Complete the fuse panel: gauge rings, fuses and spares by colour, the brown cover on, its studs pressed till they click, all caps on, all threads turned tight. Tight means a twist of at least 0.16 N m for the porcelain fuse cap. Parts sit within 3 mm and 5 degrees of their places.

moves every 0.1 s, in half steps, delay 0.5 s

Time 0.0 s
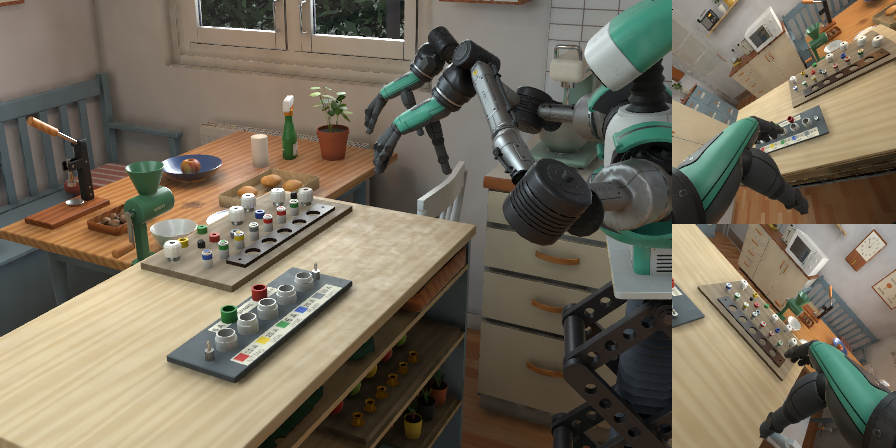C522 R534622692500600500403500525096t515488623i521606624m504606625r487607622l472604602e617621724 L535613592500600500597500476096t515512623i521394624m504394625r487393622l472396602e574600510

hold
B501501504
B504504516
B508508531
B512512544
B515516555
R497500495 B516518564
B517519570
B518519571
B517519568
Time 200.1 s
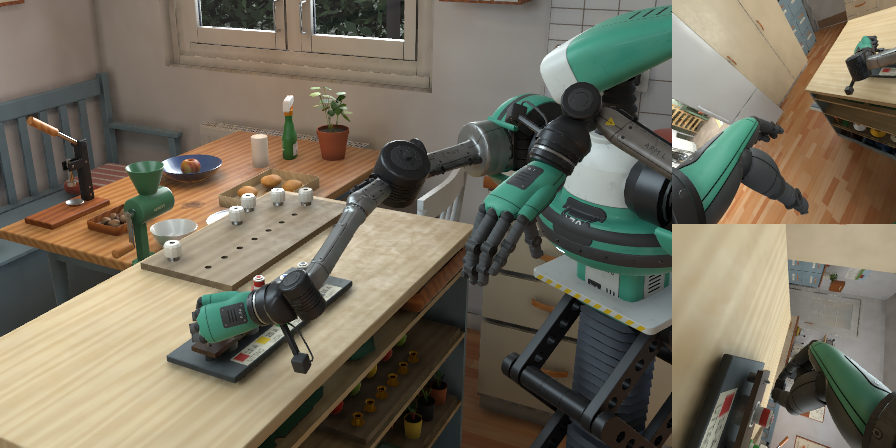C522 R444669545458553574412496453005t516532625i516560626m507544567r490541560l478540554e529616589 L556612490500600500585500552096t515512623i521394624m504394625r487393622l472396602e642600459

R502502499
R503504500
R501506502
R498506501
R500506500
R502506499
hold
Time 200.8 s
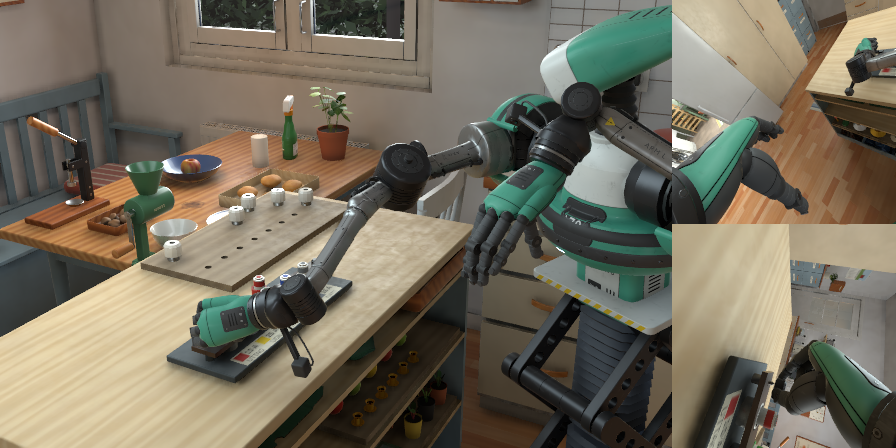C522 R444670545458553574412496453005t516532625i516560626m507544567r490541560l478540554e529617589 L556612490500600500585500552096t515512623i521394624m504394625r487393622l472396602e642600459

hold
hold
R498500501t500504499i501495499
Rt500501500i500499500
Rt500499500i500501500
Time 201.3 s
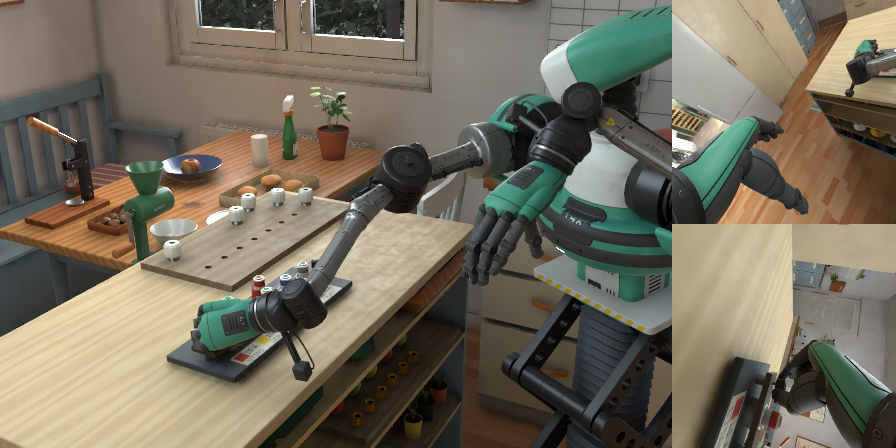C522 R444672545458553574412496453005t516531625i516559626m507544567r490541560l478540554e529618588 L556612490500600500585500552096t515512623i521394624m504394625r487393622l472396602e642600459

Rt500499500i500502500
Rt500499500
Rt500498500i499503500
R501500502t500495500i499507500m500500501r500500501l500500501
R502498499t500495500i499507500m500500502r500499503l500500502
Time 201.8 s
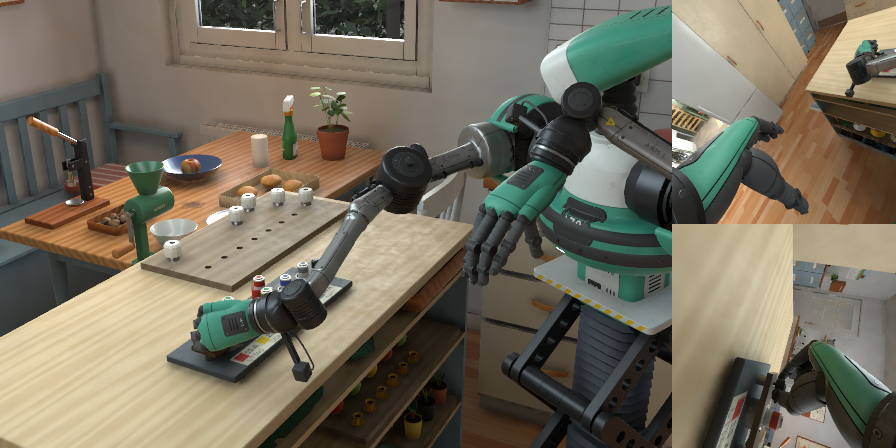C522 R444672545458553574412496453007t515530625i516560626m507544567r490541560l478540554e529618588 L556612490500600500585500552096t515512623i521394624m504394625r487393622l472396602e642600459

R504490495t500498500m500501504r500499505
R507478490m500501504l500500502
R513458480
R514438475m500500502r500500502l500500502
R510424480m500500502
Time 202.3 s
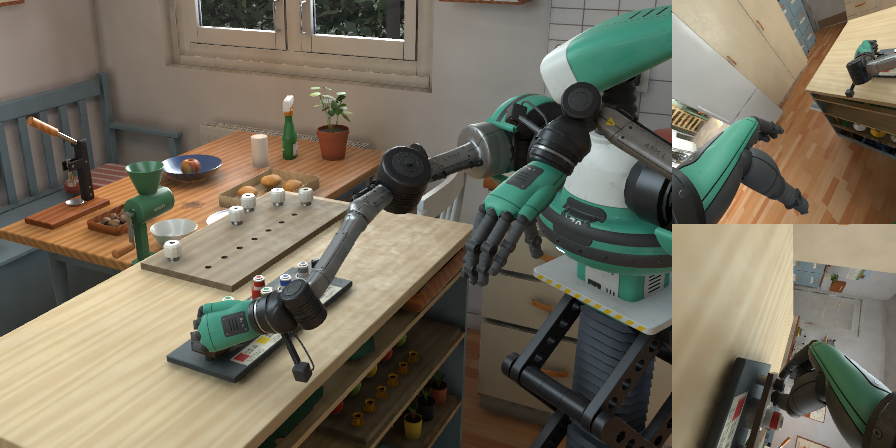C522 R444672545458553574412496453014t515526625i515565626m507544567r490541560l478540555e529618588 L556612490500600500585500552096t515512623i521394624m504394625r487393622l472396602e642600459

R508424487l501500501
R504450495
Rm499499501l501499501
hold
hold
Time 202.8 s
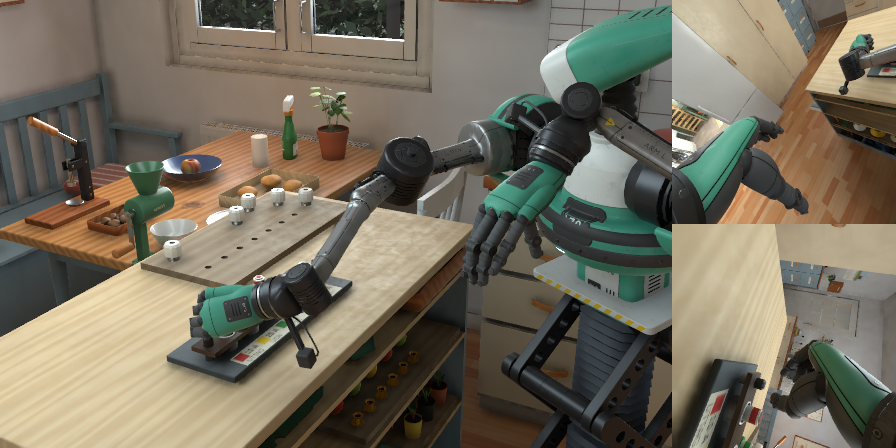C522 R446662540458553574412496452017t515525625i515569626m507544572r490540565l478540558e530613587 L556612490500600500585500552096t515512623i521394624m504394625r487393622l472396602e642600459

Rm500500501
R501498502t500496501i501505501m500500505
Rt499485502i500517502m499505523
Rt500473500i506529500m498528543
Rt500469497i505527498m500552543
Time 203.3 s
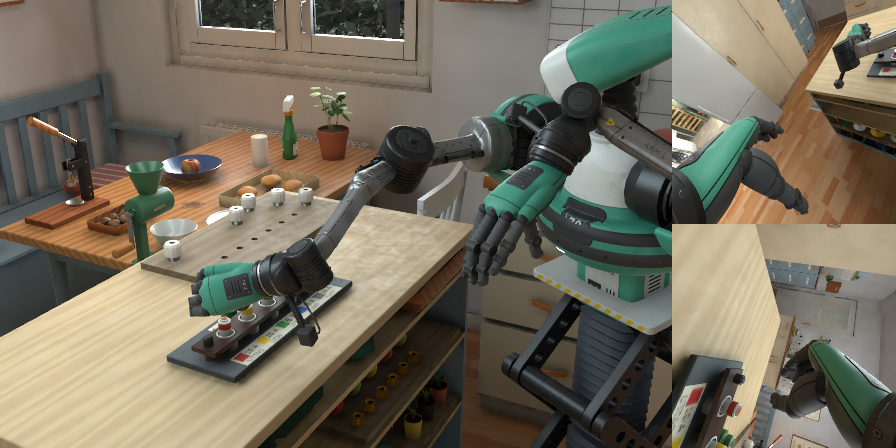C522 R447653539458553574412496452016t515525625i515569626m506543574r490540566l479539559e530608587 L556613490500600500585500552096t515512623i521394624m504394625r487393622l472396602e642600459

Rt501477496i504518496m501551525
Ri504509497m502536506
Rm501517500
Ri503502500
Rm500502500
hold
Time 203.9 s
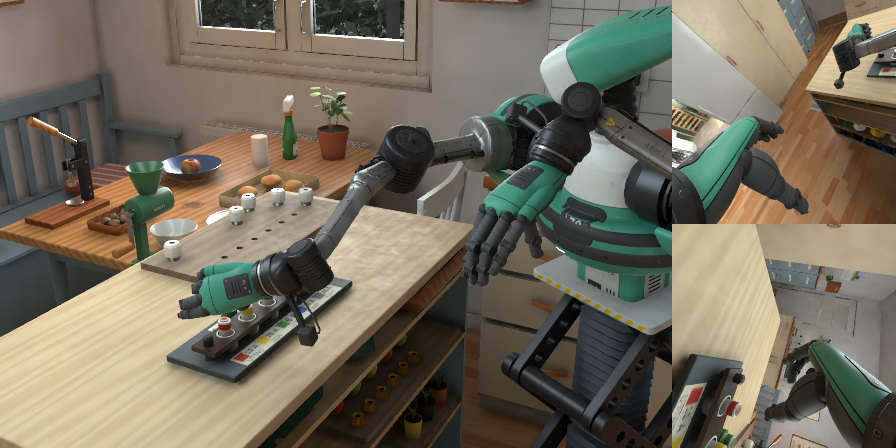C522 R447653539458553574412496452069t515500626i519597627m505570619r490540566l479539559e530608587 L556612490500600500585500552096t515512623i521394624m504394625r487393622l472396602e642600459

Rt500502501i500496501
R500500503496502498500t499512502i500491501m500494500
R496500508489502496500t500517502i500488501m500488500
R492498513481504494500i500488500m500488500
R494498515475506494500t500509499i500488500m500488500
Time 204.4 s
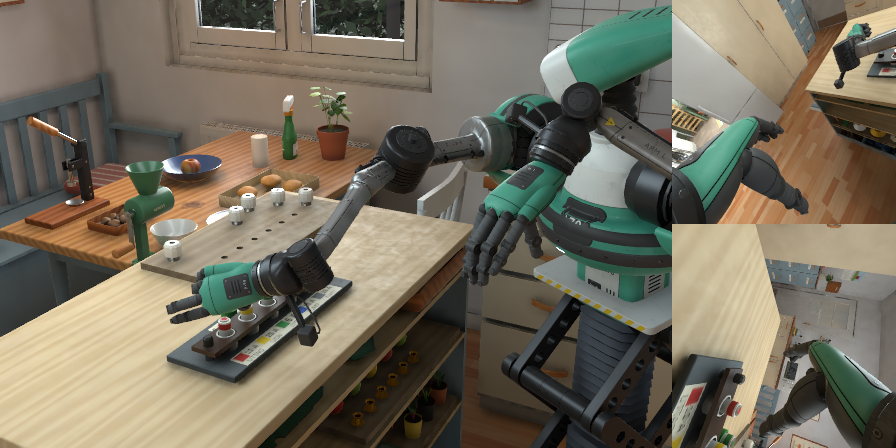C522 R447653539458553574412496453096t515488623i524607624m506606625r490540566l479539559e530608587 L556612490500600500585500552096t515512623i521394624m504394625r487393622l472396602e642600459

R494500515471508492500t500509499i500489500m500488500
R494502512470508490500t500512500i500488500m500488500
R494504512472508489500t500513500i500488500m500488500
R494506512472506489500t500511500i500488500m500488500
R496506511472506489500t500509500i500495500m500488500e484504539
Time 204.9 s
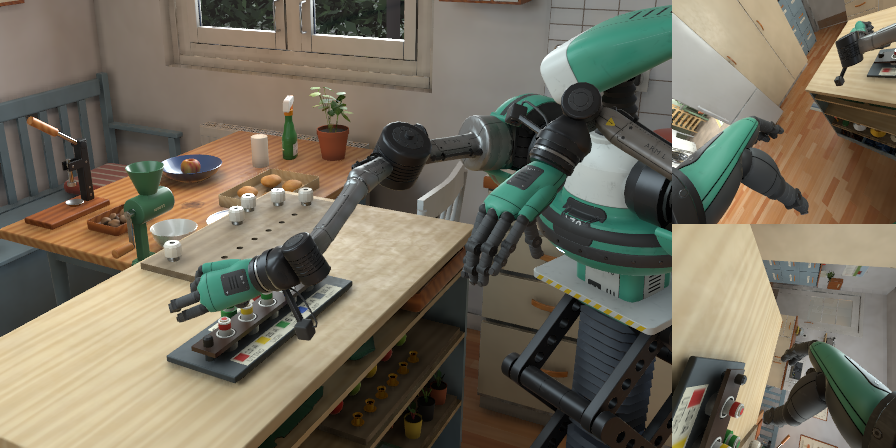C522 R446653541461560570411495454076t515503625i524593626m506595625r490540566l479539559e528607590 L556612490500600500585500552096t515512623i521394624m504394625r487393622l472396602e642600459

R496506511472506489500t500502500i500494500m500495500
R496508511473506488500t500503500m500495500
R496508511473506488500t500501500i500498500m500499500
R496510508473506488500t500506499i499497499m500496499r500500498l500500499
R496510508472506489500t500501500i500499500m500499500r500501500l500500501
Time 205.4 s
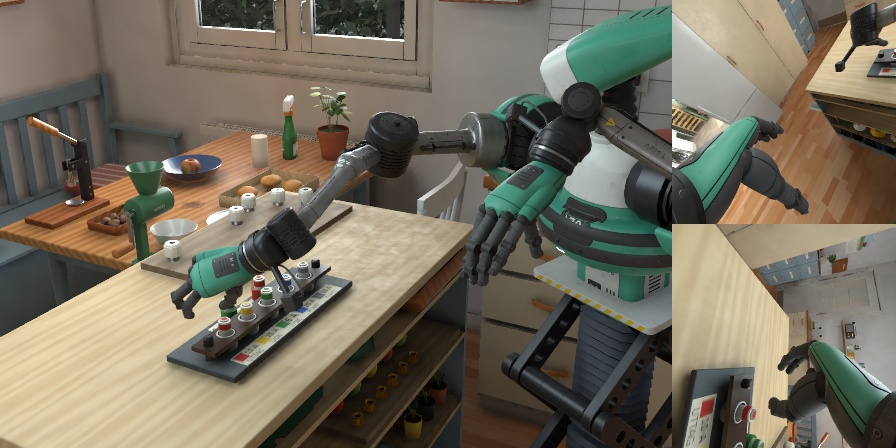C522 R445655543472581551407492463037t515521624i524572626m506574625r490540566l479539559e523605602 L556613490500600500585500552096t515512623i521394624m504394625r487393622l472396602e642600459

R498510507473506488500t500501500r500501500l500500501
R498510507472506486500i500501500r500500501
R498512507472504486500
R498512507473504488500
R498510504479504488500
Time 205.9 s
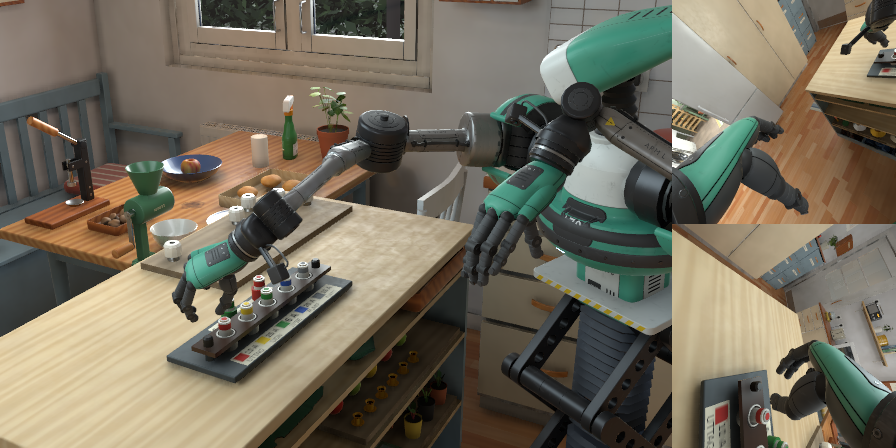C522 R444658545483593532405493470028t515525624i524568625m506568625r490540566l479539559e521606609 L556612490500600500585500552096t515512623i521394624m504394625r487393622l472396602e642600459

R498512504486502491500
R500512503492502496500
R501512502
R502512499
R500512500
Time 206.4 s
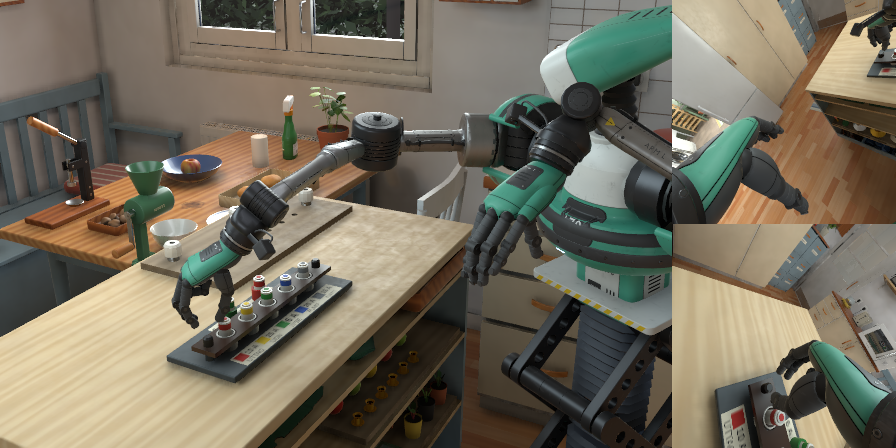C522 R444661546496600507403498475027t515526624i523568625m506568625r490540566l478539560e519609618 L556612490500600500585500552096t515512623i521394624m504394625r487393622l472396602e642600459

R500510500
hold
hold
hold
hold
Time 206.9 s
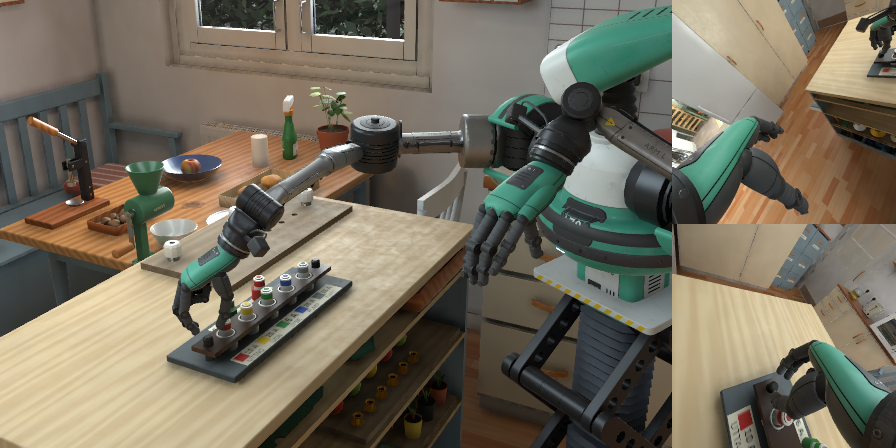C522 R444665546500600500403500477027t515526624i523568625m506568625r490540566l478539560e519611620 L556612490500600500585500552096t515512623i521394624m504394625r487393622l472396602e642600459

hold
R500498500
hold
R502498499
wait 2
R497500502t500503500i500498500m500496500
R492502503t500505500i500496500m500495500
Rt500505500m500495500
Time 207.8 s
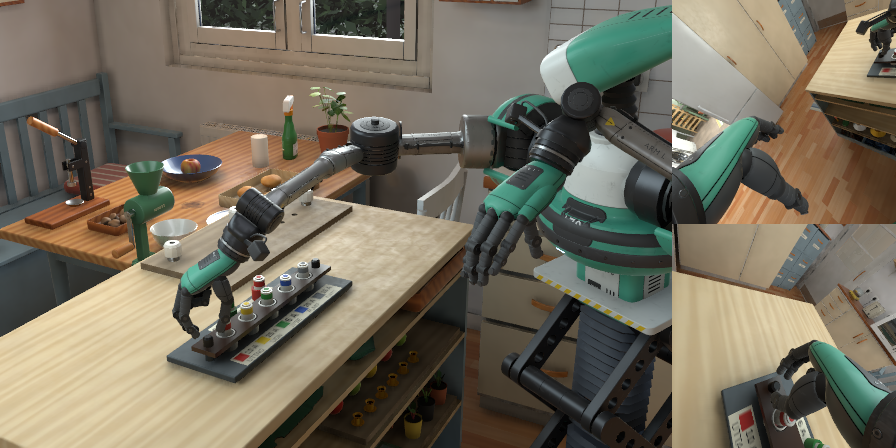C522 R444666546500600500403500477027t515526624i523568625m506568625r490540566l478539560e519611620 L556612490500600500585500552096t515512623i521394624m504394625r487393622l472396602e642600459

Rt500504500i500496500m500495500
R500500500t500504500i500496500m500495500
Rt500504500i500496500m500495500
R500502500t500504500i500496500m500495500
Rt500504500i500496500m500495500
